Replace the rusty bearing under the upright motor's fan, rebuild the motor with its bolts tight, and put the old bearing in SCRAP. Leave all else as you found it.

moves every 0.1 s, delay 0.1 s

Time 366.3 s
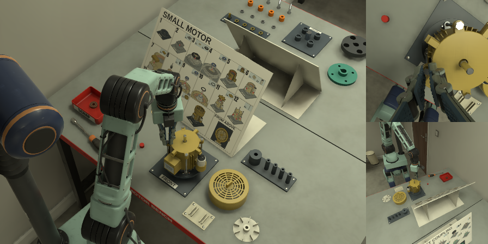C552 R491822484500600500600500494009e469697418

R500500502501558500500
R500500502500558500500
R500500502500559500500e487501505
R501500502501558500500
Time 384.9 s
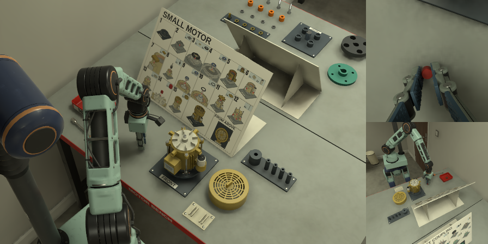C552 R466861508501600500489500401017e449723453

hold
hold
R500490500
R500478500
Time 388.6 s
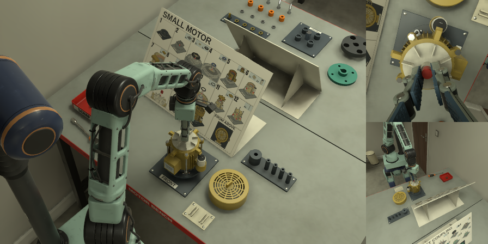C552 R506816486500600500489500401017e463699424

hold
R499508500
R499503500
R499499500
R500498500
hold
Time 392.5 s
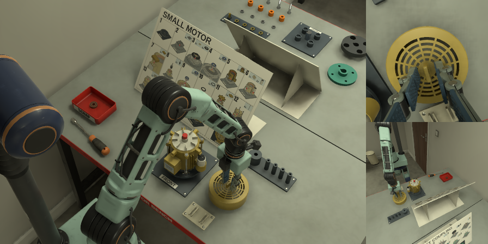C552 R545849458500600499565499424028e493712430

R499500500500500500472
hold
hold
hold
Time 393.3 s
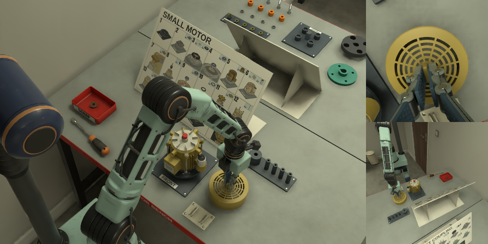C552 R544849458500600500565499424007e493712430

R500490500
R500478500
R500463500
R501451500
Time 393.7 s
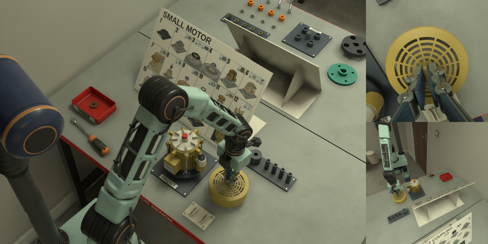C552 R544843458500600500565499424007e491710428

R500442500
R500437500500501500500
R497437502500503500500
R492440506500507501500
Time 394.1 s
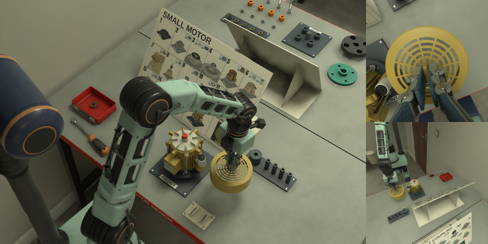C552 R544817458501600500564499423007e482700419

R481444515500517501500
R470453522500527500500
R459470530499535500500
R453484535500541501500
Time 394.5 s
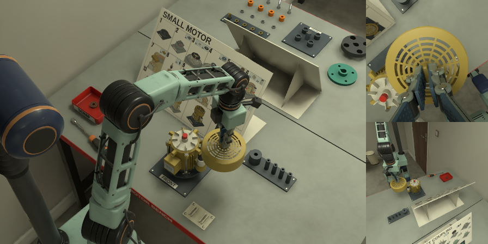C552 R534795465501600500538500408007e472695410

R450496537500547501500
R451505535500549500500e481501512
R457518531501551500500e482504517
R465528525501550500500
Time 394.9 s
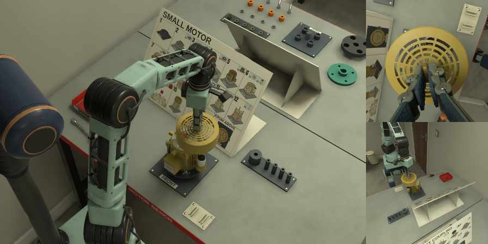C552 R513795481501600499470500405007e464694413

R482529513501532501500
R495524504
R500513500
hold
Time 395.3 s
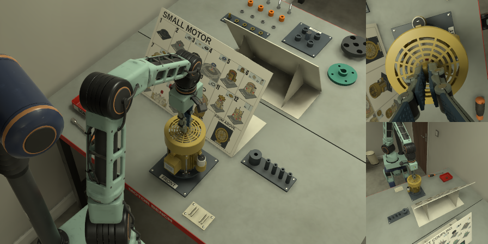C552 R506806486500600500436500423007e460697420

hold
hold
R501501499
R501503499
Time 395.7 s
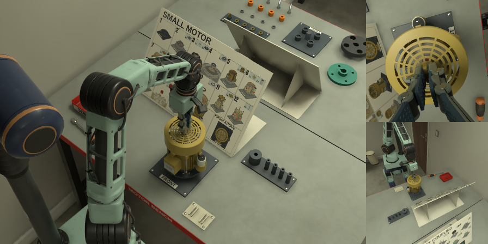C552 R506807486500600500436500423007e460697420

R501508499
R500512500
R500509500500500499500
hold
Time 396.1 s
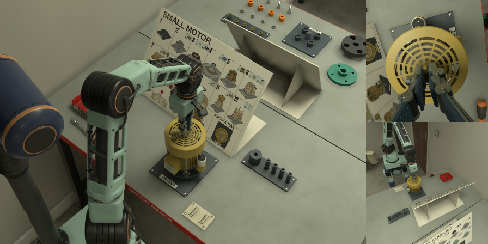C552 R506811485500600500436500423007e461698422

hold
hold
R501504500
R501509500
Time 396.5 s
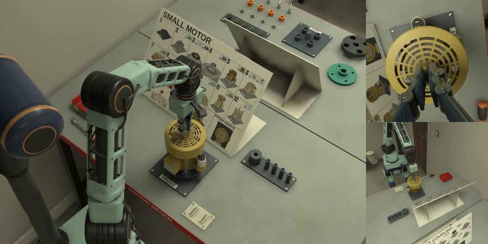C552 R506811485501600500436501423007e461698422

R500512499
R501516499
R501517499
hold
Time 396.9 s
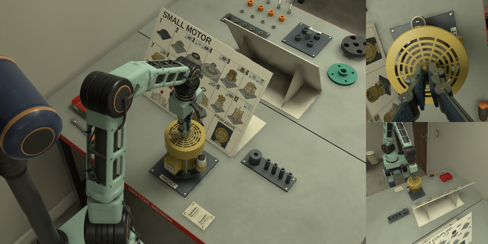C552 R506812485501600501436501423007e461698423

hold
R501507499
R501499499
R501497499
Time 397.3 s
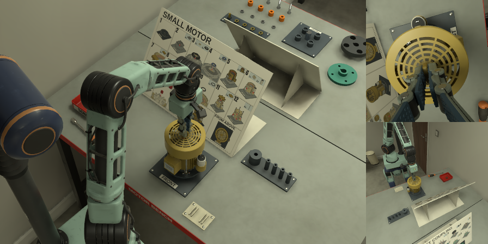C552 R506812485501600501436501423007e461698422

hold
hold
R501498499
R501500499499500500521
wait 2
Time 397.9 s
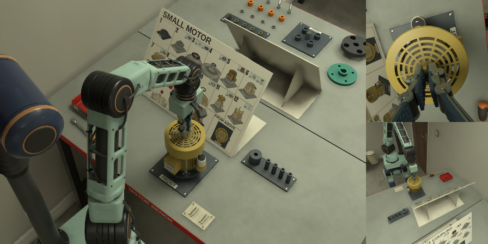C552 R506811485500600500436500423012e461698422

hold
R499498501
R500489500
R499479499500500500540
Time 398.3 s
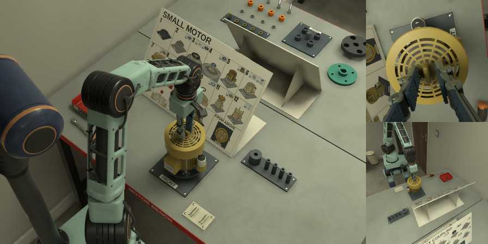C552 R506811485501600500436500423028e461698422

R496474492500500500540
R492476486500500500540
R491478483500500500540
R490478482500500500540
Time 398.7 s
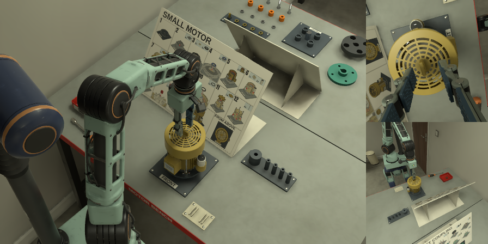C552 R504801482501600500436501423047e460694415

R491479484500500500540
R492482485499501500540
R496489491499500500540
R498496497499500501535
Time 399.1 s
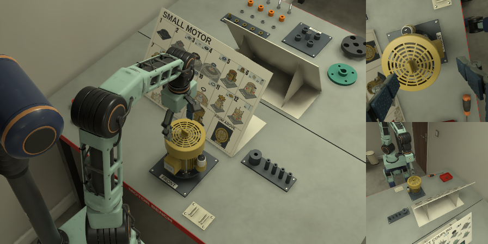C552 R501792475501600501436501423103e459691403

hold
hold
hold
hold
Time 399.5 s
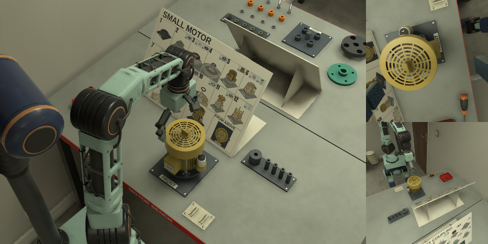C552 R500791474500600500436500423138e459690402

hold
hold
hold
hold
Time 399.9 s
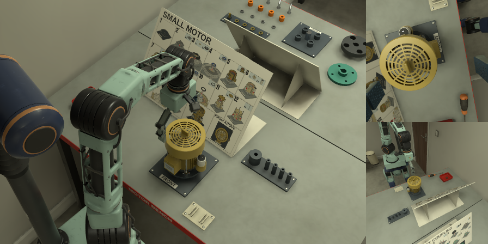C552 R500791474500600500436500423138e459690402

hold
hold
hold
hold
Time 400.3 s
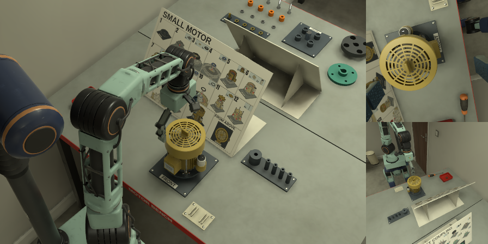C552 R500791474500600500436500423138e459690402

done
